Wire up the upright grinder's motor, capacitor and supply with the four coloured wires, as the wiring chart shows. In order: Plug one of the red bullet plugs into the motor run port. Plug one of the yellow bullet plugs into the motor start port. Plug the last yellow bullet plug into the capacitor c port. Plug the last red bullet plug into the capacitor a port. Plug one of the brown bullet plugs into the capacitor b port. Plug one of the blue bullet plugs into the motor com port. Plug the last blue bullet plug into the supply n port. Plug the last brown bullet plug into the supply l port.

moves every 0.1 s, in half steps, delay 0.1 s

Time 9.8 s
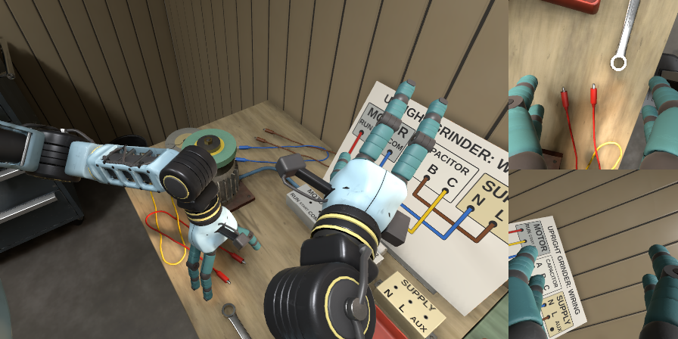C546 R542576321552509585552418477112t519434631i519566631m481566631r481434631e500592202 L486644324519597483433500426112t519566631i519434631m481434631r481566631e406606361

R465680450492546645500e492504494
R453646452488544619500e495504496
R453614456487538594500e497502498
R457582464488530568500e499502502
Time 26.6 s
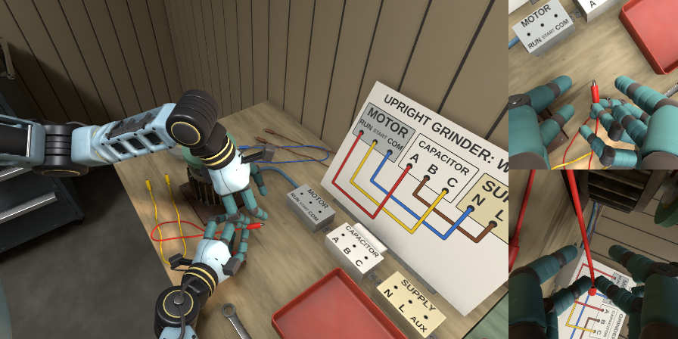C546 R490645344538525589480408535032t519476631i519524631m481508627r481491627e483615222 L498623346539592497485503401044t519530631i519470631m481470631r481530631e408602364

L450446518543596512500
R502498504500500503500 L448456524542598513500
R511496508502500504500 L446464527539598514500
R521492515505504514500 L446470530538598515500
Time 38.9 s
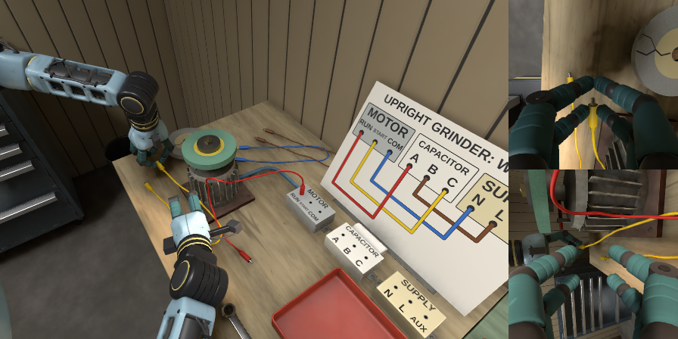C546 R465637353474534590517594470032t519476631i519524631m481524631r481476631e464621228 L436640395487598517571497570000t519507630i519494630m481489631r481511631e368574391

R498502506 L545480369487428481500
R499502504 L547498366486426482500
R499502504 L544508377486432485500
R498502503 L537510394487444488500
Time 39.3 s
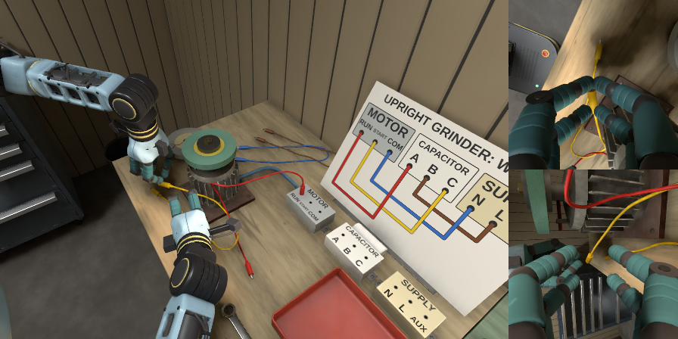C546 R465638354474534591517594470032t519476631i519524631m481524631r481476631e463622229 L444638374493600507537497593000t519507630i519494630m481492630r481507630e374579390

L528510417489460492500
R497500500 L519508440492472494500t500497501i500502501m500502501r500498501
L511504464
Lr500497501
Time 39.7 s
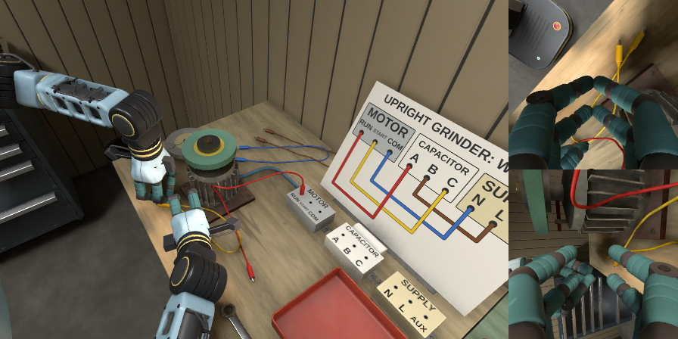C546 R465638355474534591517594470032t519476631i519524631m481524631r481476631e463622230 L448639362496600501518500598000t519506631i519493632m481492631r481507631e378583388

Lt500498499i500504498r500498499
Lt500495498i500508497m500506498r500494498
hold
Lr500495498
Lm500505498
hold
L498500499t500496498i500507497
Li500506497
hold
Lt500497498
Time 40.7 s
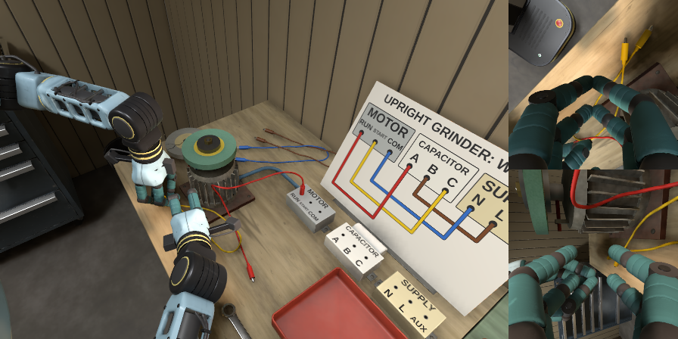C546 R465638355474534591517594470032t519476631i519524631m481524631r481476631e463622230 L448640362496600500517501598000t519506631i519494631m481493631r481506631e379583388

Lm500504498
Lr500496498
hold
L494502505t500500499i500502498m500502498r500499498
L484508516500498503500t500511501i500490500m500491500r500510500
L471514533501498506500t500523501i500478501m500479501r500522501
L457520550502498511500t500524500i500475500m500476500r500524500
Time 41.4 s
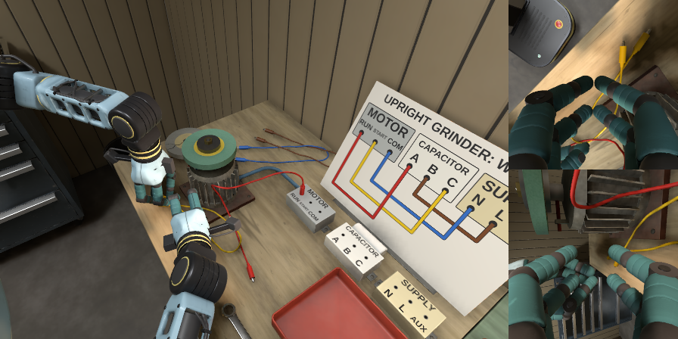C546 R465638355474534591517594470032t519476631i519524631m481524631r481476631e463622230 L446641364495600500517501599015t519517632i519486632m481486631r481514631e376583389

L450522563503496512500r500518500
L451526561503496512500i500491499m500491499
L459526550503498510500t500502500m500497500
L470524535501498508500r500501500
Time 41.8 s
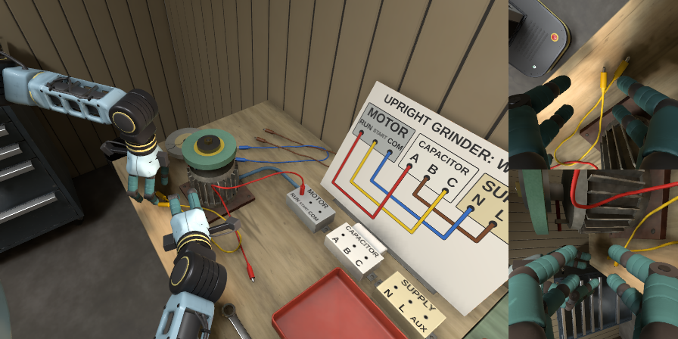C546 R464638355474534591517594470032t519476631i519524631m481524631r481476631e463622230 L438645374488599501515501599048t519532631i519468631m481469631r481531631e370581389

L480518520t500499500
Li500501500
hold
hold
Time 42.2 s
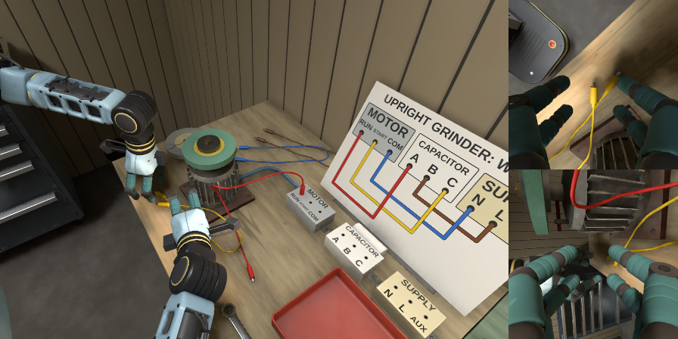C546 R465638355474534591517594470032t519476631i519524631m481524631r481476631e463622230 L435648377486599501514501599047t519532631i519469631m481468631r481531631e369580389

hold
Lt500501500i500498500m500499500r500502500
Lt500510502i500490502m500490502r500510502
Lt500521502i500477502m500478502r500522502
Lt500528500i500470500m500470500r500530500
Lt500524498i500474498m500474498r500526498
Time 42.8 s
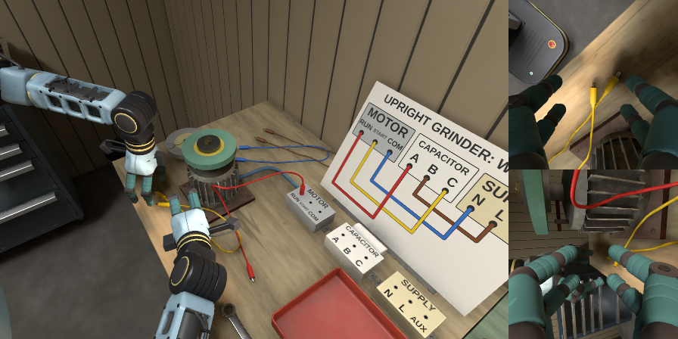C546 R465638355474534591517594470032t519476631i519524631m481524631r481476631e463622230 L435648377486599501514501599086t519552633i519450634m481450633r481550634e369580389

hold
hold
hold
hold
Lt500488500i500512500m500512500r500488500
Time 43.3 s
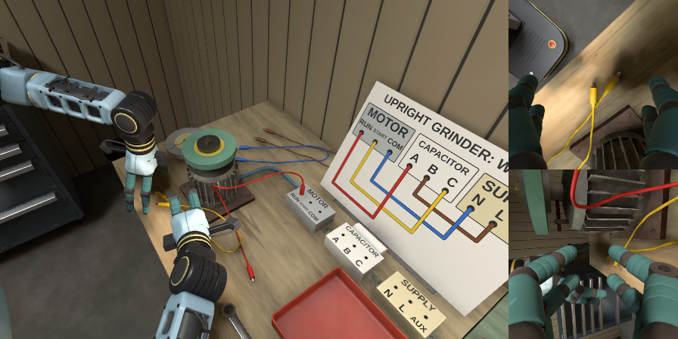C546 R465638355474534591517594470032t519476631i519524631m481524631r481476631e463622230 L435648377486599501514501599112t519566631i519434631m481434631r481566631e369580389

Lr500488500
Lt500489500i500511500m500511500r500489500
Lt500490499i500510499m500510499r500490499
Lt500489497i500510499m500511499r500490499
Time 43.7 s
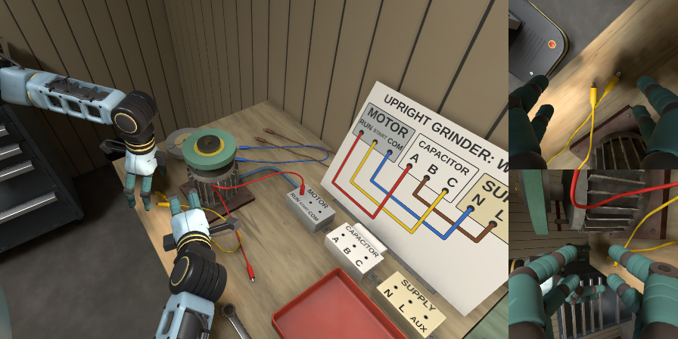C546 R465638355474534591517594470032t519476631i519524631m481524631r481476631e463622230 L435648377486599501514501599087t519551631i519448632m481448631r481552632e369580389

Lt500489492i500511495m500511494r500489495
Lt500484484i500512488m500513487r500488488
Lt500485484i500517483m500517483r500483483
Lt500488487i500514484m500514485r500486484
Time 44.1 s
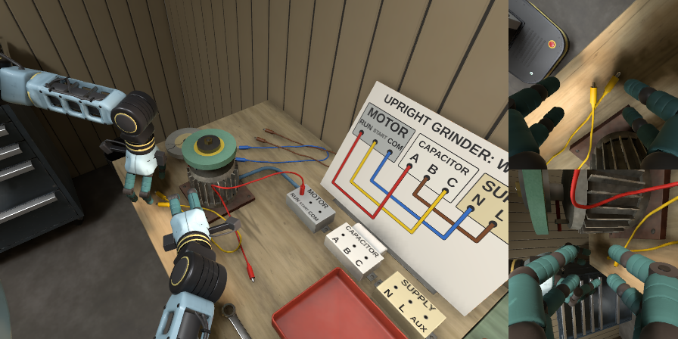C546 R465638355474534591517594470032t519476631i519524631m481524631r481476631e463622230 L435648377486599501514501599052t519532617i519464622m481464621r481536622e369580389

Lt500491492i500511488m500510489r500489488
Lt500492496i500508493m500508493r500492493
Lt500497498i500508496m500508496r500492496
Lt500496499i500503498m500503498r500497498
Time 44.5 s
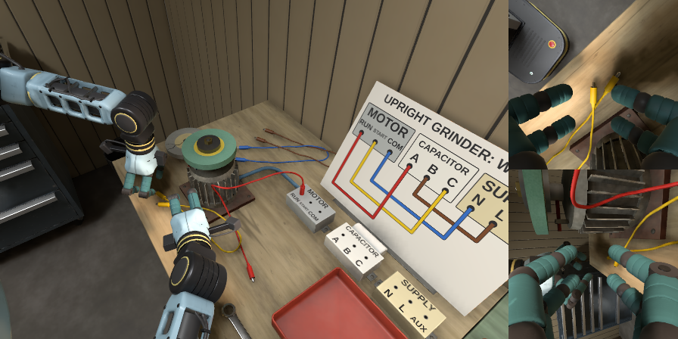C546 R465638355474534591517594470032t519476631i519524631m481524631r481476631e463622230 L435648377486599501514501599030t519522609i519476610m481477610r481524610e369580389

Lt500498500i500504499m500504499r500496499
Lt500498499i500503498m500503498r500497498
Lt500500501i500501500m500501500r500499500
Lt500497499i500504498m500504498r500496498
Lt500500501i500500501m500499501r500500501
Li500500501m500500501r500500501
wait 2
L497504508500514500500t500498499i500502499m500502499r500498499
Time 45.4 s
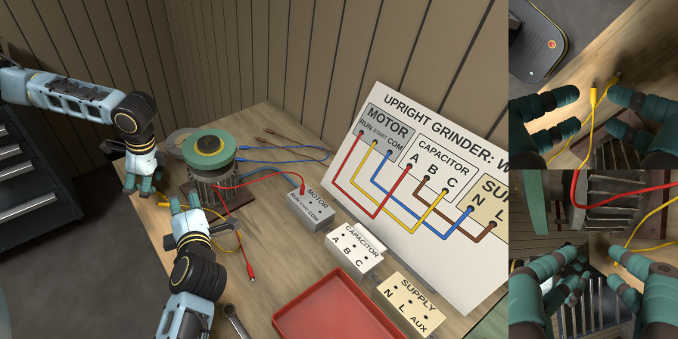C546 R465638355474534591517594470032t519476631i519524631m481524631r481476631e463622230 L435648377486599501514501599023t519520609i519480609m481480609r481520609e369580389

L493512520501528498500t500496498i500505498m500504498r500495498
L489524532501554498500t500499499i500502499m500502499r500498499
L486534539501570498500t500500501i500500501m500500501r500500501
L485546538503572500500t500501501i500499501
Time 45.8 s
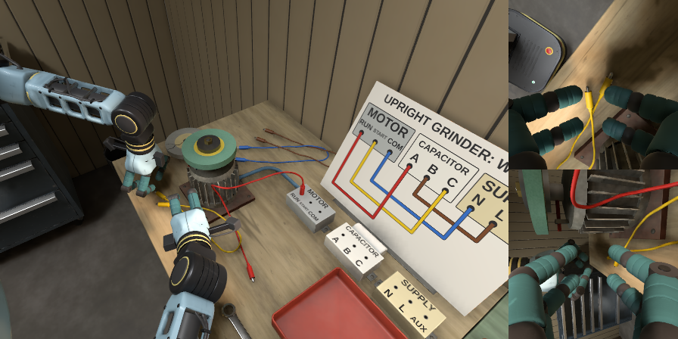C546 R465638355474534591517594470032t519476631i519524631m481524631r481476631e463622230 L434651382488599505539500592019t519518608i519483608m481483608r481517608e367580389

L487554535503560500500
L489560529503536500500
L492560521
L493552513
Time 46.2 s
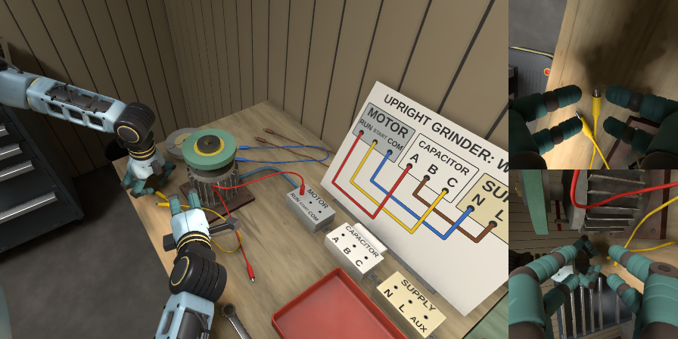C546 R465638355474534591517594470032t519476631i519524631m481524631r481476631e463622230 L432661388489599509562500579020t519518609i519482609m481482609r481518609e366581388

L495544506
L496532502
L497522500500500500500
L500510497
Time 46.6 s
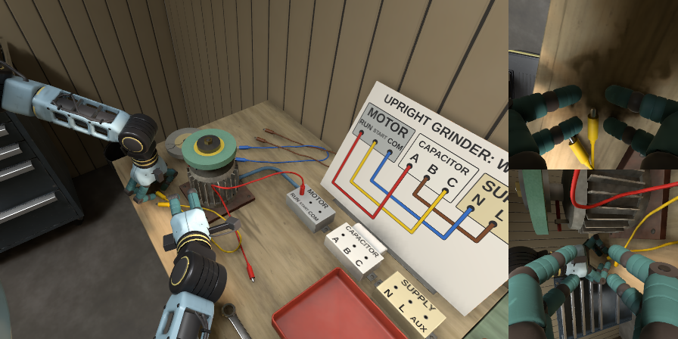C546 R465638355474534591517594470032t519476631i519524631m481524631r481476631e463622230 L432668389489599509562500579020t519518609i519482609m481482609r481518609e367583387

hold
hold
R510490483494500505500 Lt500495500i500505500m500505500r500495500
R519484467486502509500
R525480459475502514500 Lt500495500i500505500
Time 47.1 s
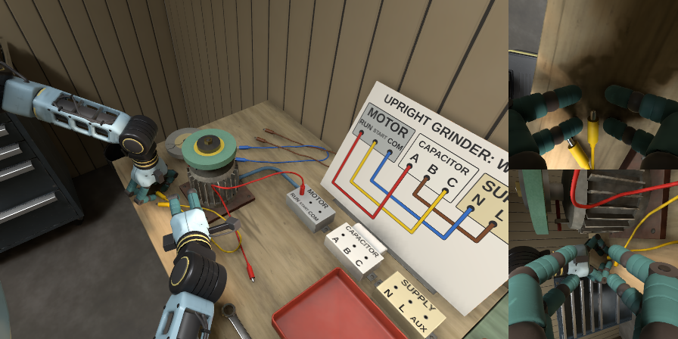C546 R465637353474535590516593468032t519476631i519524631m481524631r481476631e464622228 L432668389490599508562500578015t519515609i519484609m481484609r481516609e367583387

R523484465470502518500 Lt500495500i500505500m500504500r500496500
R513494489475502514500 Lt500495500i500505500m500504501r500496501
R503504510 Lt500495500i500505500m500504501r500498501
R497508515493500503500 Lt500495500i500505500m500499500r500501500
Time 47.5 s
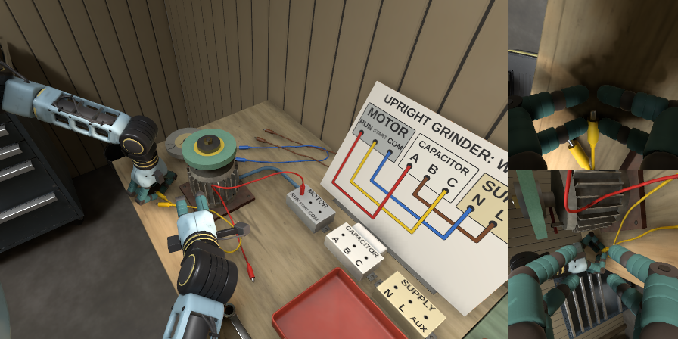C546 R468635349472546584507589455032t519476631i519524631m481524631r481476631e465622230 L432668389490599509562500579003t519509609i519490609m481488609r481512609e367583387

Lt500496500i500505500
Lt500500499i500501499m500502499r500498499
R498500499 Lt500500498i500501498m500504499r500496499
hold
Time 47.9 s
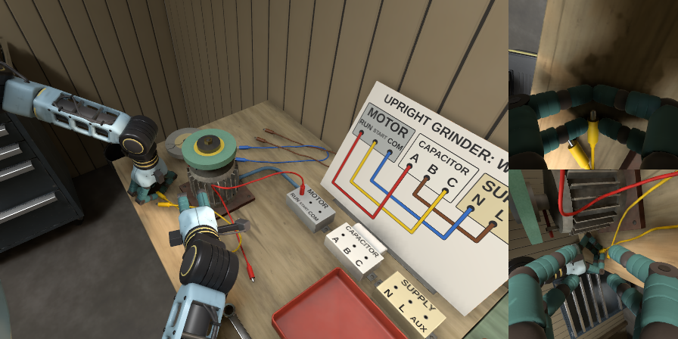C546 R468637351471547583507588453032t519476631i519524631m481524631r481476631e465622231 L432668389490599509562500579000t519507608i519493608m481488609r481512609e367584387

Lt500499499i500502498m500504498r500496498
L498498499i500501499m500503499r500497499
L498496499
L498492499
L500486497
R500498497 L498480496
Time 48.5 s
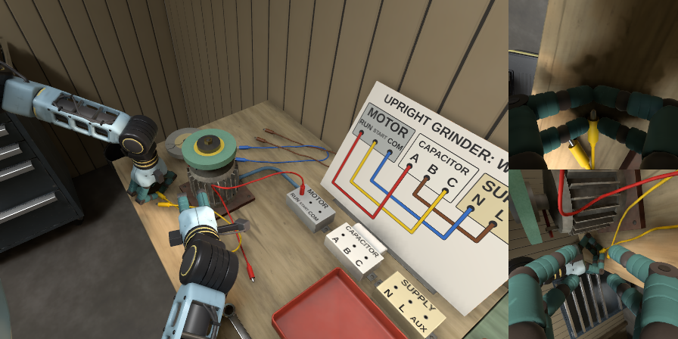C546 R468637351471547583507588453032t519476631i519524631m481524631r481476631e465622231 L432667389489599509562500579000t519507608i519493608m481489609r481512609e367583388

L494476491
L487476483
L478478472
L471480462
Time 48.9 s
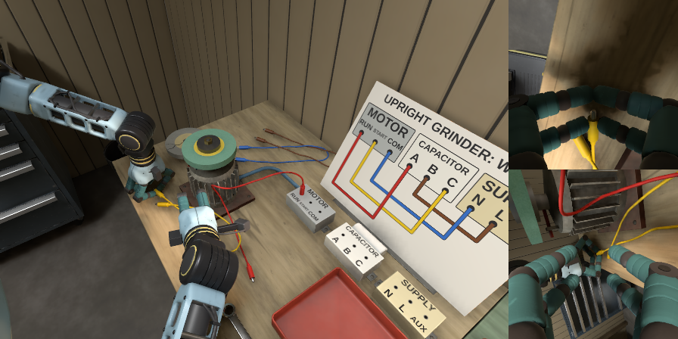C546 R468637351471547583507588453032t519476631i519524631m481524631r481476631e465622231 L430664388490599509562500579000t519507608i519493608m481489609r481512609e364581388

L466482455e474482501
L466480455
L468478459
L476470468
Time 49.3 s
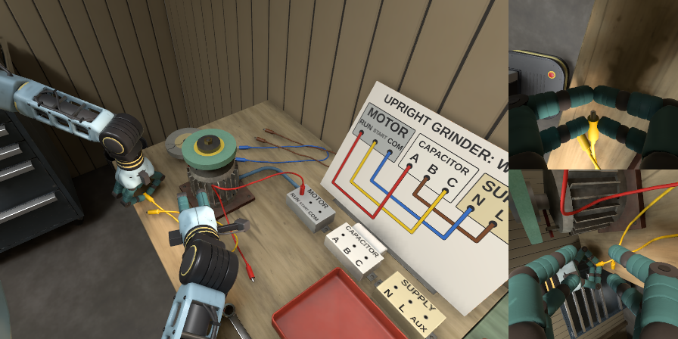C546 R468637351471547583507588453032t519476631i519524631m481524631r481476631e465622231 L425661381490599509562499579000t519507608i519493608m481489609r481512609e360578388

R500500500 L486458475
R499500502 L498436479500498500500
R498502503 L508412479500496500500
R498502503 L528404471501484496500
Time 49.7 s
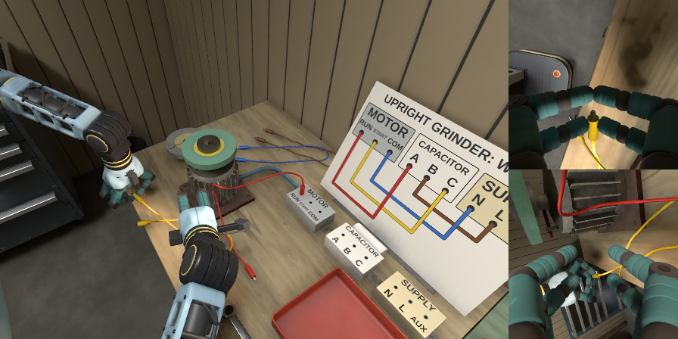C546 R468637351471547583507588453032t519476631i519524631m481524631r481476631e465622232 L423653377490599509561499579000t519507608i519493608m481489609r481512609e357575388

R498502503 L553410457500468490500
R498504503 L579440446499452484500
R496504505 L599476438498444482500t500499500
R496504505 L600508439496444482500m500501500
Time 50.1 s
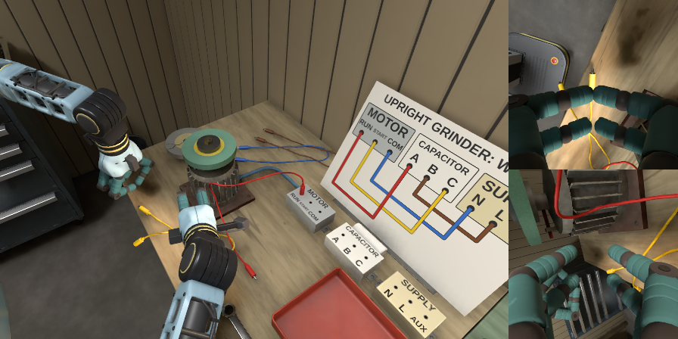C546 R467637352471547583507588453032t519476631i519524631m481524631r481476631e465622233 L432639370495600508545495589000t519507608i519493608m481491608r481509608e365577390

R498502503 L591526445496452485500
R499500502 L572530455497464488500r500499500
R497500500 L552528466499474492500i500502500
R497500500 L532520476500484493500
